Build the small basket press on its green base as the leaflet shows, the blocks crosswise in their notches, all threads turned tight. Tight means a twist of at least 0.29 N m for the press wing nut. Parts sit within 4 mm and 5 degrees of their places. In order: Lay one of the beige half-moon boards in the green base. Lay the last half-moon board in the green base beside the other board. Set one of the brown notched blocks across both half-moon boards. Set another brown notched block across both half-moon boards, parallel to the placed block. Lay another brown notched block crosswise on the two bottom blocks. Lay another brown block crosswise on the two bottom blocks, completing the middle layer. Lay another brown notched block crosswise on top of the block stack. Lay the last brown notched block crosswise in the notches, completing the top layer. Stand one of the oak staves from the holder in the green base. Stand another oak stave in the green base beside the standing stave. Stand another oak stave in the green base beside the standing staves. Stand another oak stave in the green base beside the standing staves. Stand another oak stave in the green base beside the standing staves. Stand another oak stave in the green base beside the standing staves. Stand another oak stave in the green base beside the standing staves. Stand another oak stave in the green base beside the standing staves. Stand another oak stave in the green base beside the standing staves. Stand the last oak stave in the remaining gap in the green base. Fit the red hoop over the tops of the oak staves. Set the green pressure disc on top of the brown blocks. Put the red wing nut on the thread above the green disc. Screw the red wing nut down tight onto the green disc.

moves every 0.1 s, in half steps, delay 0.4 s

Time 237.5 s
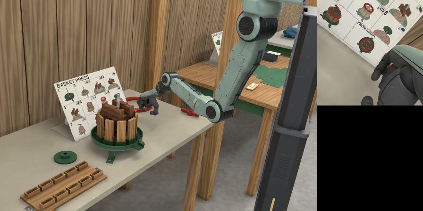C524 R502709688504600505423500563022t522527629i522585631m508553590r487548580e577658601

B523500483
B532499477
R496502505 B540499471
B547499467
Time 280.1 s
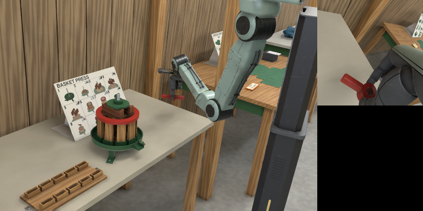C524 R531686702500600501503499600016t519531648i520578650m508554576r486551568e578658603

R429438423499468502500
R429438423499468502500
R428440422497466500500
R428440422497464500500
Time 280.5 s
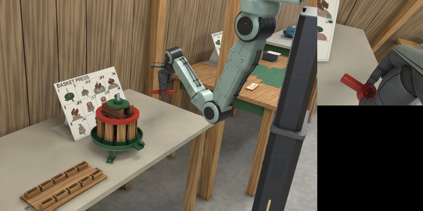C524 R516673685500600501483499598016t519531648i520578650m508554576r486551568e575658599

R426444420497464500500
R425448419497462500500
R424456416497462500500
R423466415499464502500
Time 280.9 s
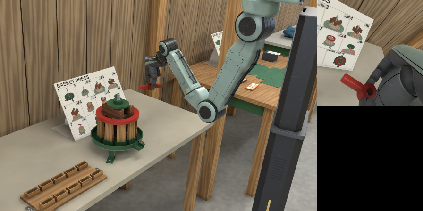C524 R500659668500600501458499591016t519531648i520578650m508554576r486551568e569657599

R420480412499468502500
R420498412497472500500
R431508424497478500500
R449512446499486502500
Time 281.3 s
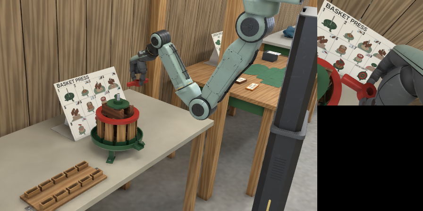C524 R484649650500600501435500576016t519531648i520578650m508554576r486551568e559654599

R471510470
R489504488499498502500
hold
hold
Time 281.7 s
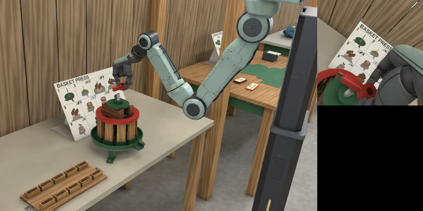C524 R468649632501600500421501562016t519531648i520578650m508554576r486551568e552652595

R500498500499500502500
R500498500
R500500500
R500504500
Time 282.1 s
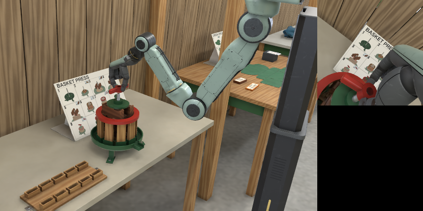C524 R466651630500600500420500560016t519531648i520578650m508554576r486551568e551652593

R500508500
R500510500502500501500
R498512499
R498512499
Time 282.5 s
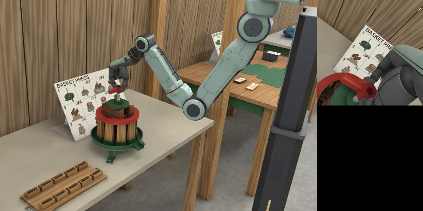C524 R466651629500600499420500560016t519531648i520578650m508554576r486551568e551652593

R500512500
R502514501t504528491
R502512501
R500508500
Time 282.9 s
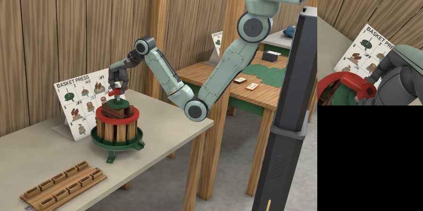C524 R465654629499600500420499560016t519531648i520578650m508554576r486551568e553653593

hold
hold
Rt503523494i504477493
Rt495480500i499506500
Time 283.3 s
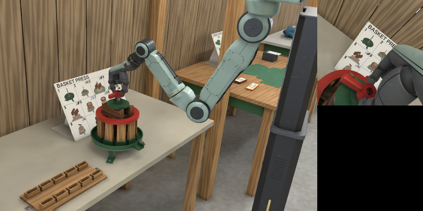C524 R466657629499600500420500560016t519531648i520578650m508554576r486551568e555654592

Rt494479501i499505499
R500502500t494476501
Rt496477499i500507500
R501502498t497479497i503509500
R500502500t497480496i503509501
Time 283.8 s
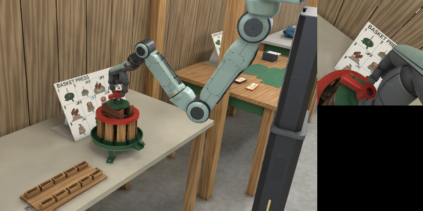C524 R465657629499600500420499560023t517525649i520579650m508554576r486551568e555654592

Rt498484496i504506501
Rt498487496i504502501
Rt498488495
Rt498489495i502500500
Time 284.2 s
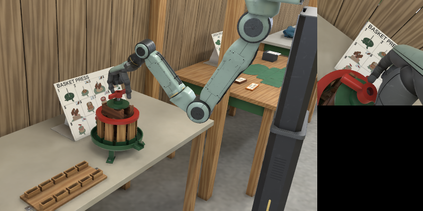C524 R465657629499600500420499560058t511494648i522589649m508554576r486551568e556654592

Rt499491496
hold
R502500504
R507500522
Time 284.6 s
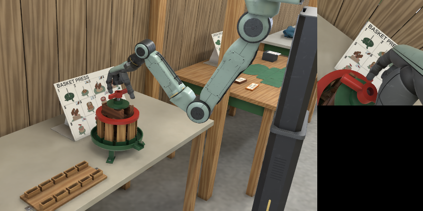C524 R465658629499600500420499560077t509477642i526592650m508554576r486551568e556654592

R519500540
R542500537
R565500519
R573500492
R567500465
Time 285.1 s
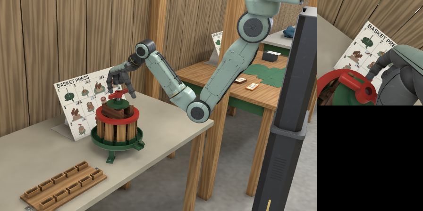C524 R466658632499600500420499561081t509474641i527593650m508554576r486551568e556654593

R547502443
R525502429500500497500i501496499
R496502425i502495499
R469502431i502494499
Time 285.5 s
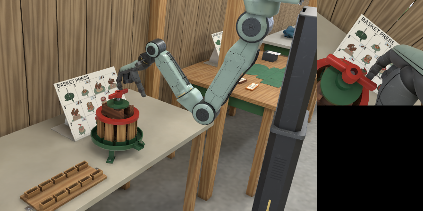C524 R478658636499600500420499560082t508473640i527594650m508554576r486551568e564657592

R445502450
R430502471i500499500
R425502501i499504501
R431502528i498508501
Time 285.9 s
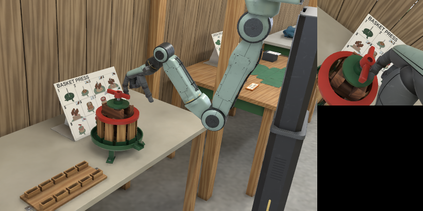C524 R484658621499600501421499561082t508472640i527592650m508554576r486551568e571660586

R449502553i497510501
R470502569i497511500
R498500575i499508500
R524500571i502501500
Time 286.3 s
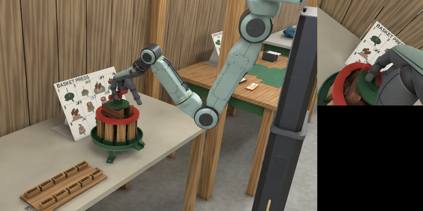C524 R470658615500600500420500561080t508472640i528588649m508554576r486551568e561657586

R551500554i504493500
R568500535
R574500506
R572500478
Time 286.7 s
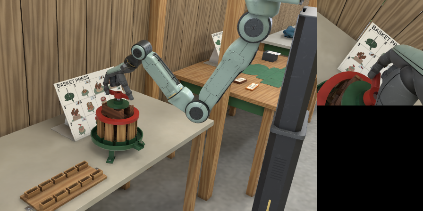C524 R463659628500600500420500560086t508472640i525600650m508554576r486551568e554654592

R556500453
R536502436
R510502427
R483502427
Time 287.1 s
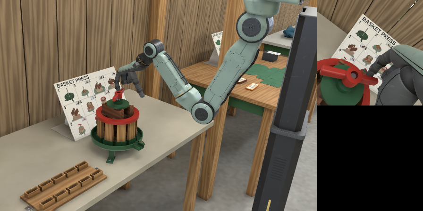C524 R476659636499600500420499560084t508472640i529596650m508554576r486551568e563657593

R456502441
R436502458
R425502486
R426502513
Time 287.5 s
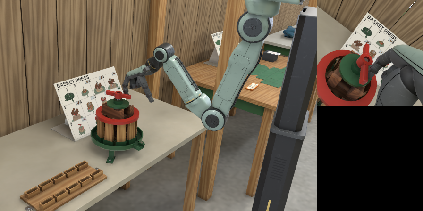C524 R485659624499600501421499561084t508471640i529595650m508554576r486551568e572660586

R441502541
R458502561
R485500572
R510500574
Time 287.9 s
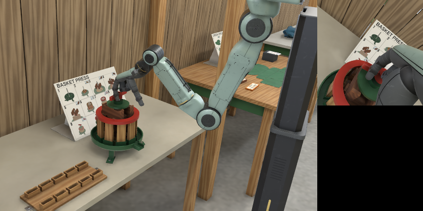C524 R472659614500600501421500561083t508471640i529592650m508554576r486551568e563658585

R537500564
R559500548
R572500520
R575502493
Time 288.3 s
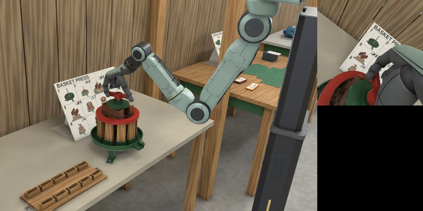C524 R463660626500600500420500560083t508471640i529592650m508554576r486551568e555654591

R566502467
R550502445
R523502430
R496502425
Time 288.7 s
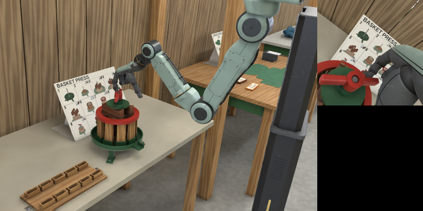C524 R474660636499600500420500560084t508471640i529594650m508554576r486551568e562656593

R468502433
R446502446
R431502470
R425502498
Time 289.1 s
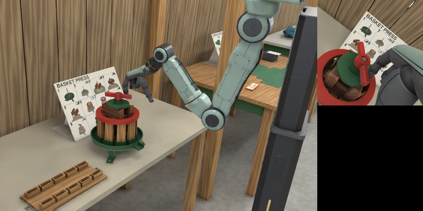C524 R485660626499600501420499561084t508471639i529595650m508554576r486551568e572660587

R431502528
R444500552
R470500569
R497500577
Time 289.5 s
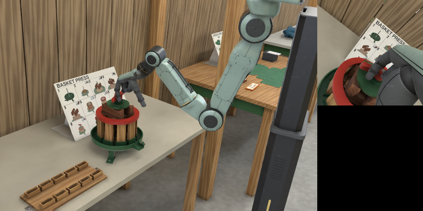C524 R475660614500600501421499561083t508471639i529592650m508554576r486551568e566658584

R526500570
R548500557
R565500535
R574500509
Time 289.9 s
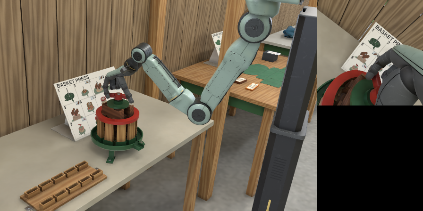C524 R463660624500600500420500560083t508471639i529592650m508554576r486551568e555655590

R571500479
R560502454
R536502436
R513502427
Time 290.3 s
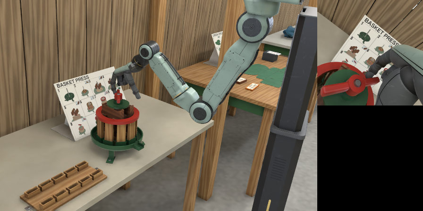C524 R472661636500600500420500560084t508471639i529593650m508554576r486551568e561656593

R482502429
R457502439
R437502459
R428502483
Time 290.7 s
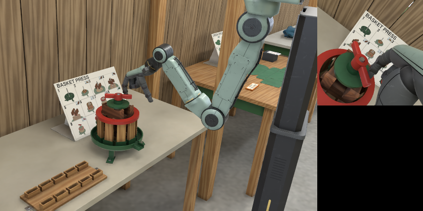C524 R485661628499600500420499561085t508471639i529595650m508554576r486551568e572660587

R426502513
R435502539
R458502561
R481500574
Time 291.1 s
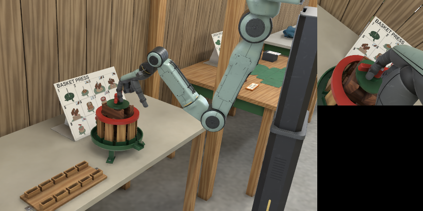C524 R477661615500600501421499561083t508471639i528592650m508554576r486551568e568659584

R511500573
R536500565
R557500547
R567500526
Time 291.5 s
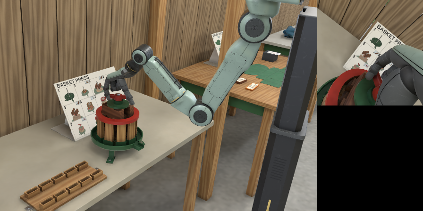C524 R463662622500600500420500560083t508471639i529592650m508554576r486551568e557655588

R546500511
Ri500498499
hold
hold
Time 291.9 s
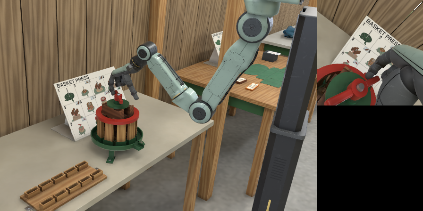C524 R470662636500600500420500560084t508471639i529593650m508554576r486551568e560656593

Ri501498500
Ri501498500
R503500500
R503500500
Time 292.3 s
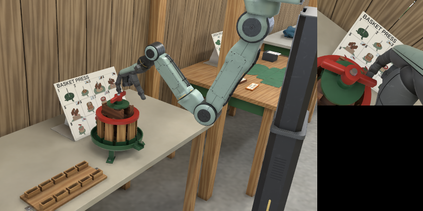C524 R476662637499600500420499560084t508471639i529593650m508554576r486551568e564657592

hold
hold
R506500500
R511500499
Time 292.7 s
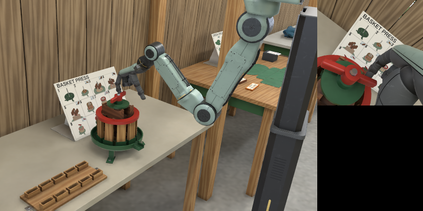C524 R476662637500600500420500561083t508471639i530592650m508554576r486551568e564657592

R513500498
R513500498
R511500496
R511500496
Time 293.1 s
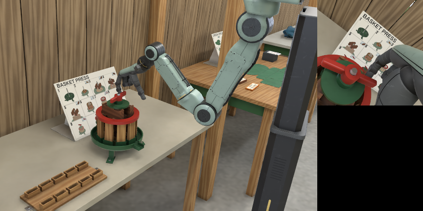C524 R476662637500600500420500560083t508471639i530592650m508554576r486551568e564657592

R512500495
R512500495
R511500494
R511500494
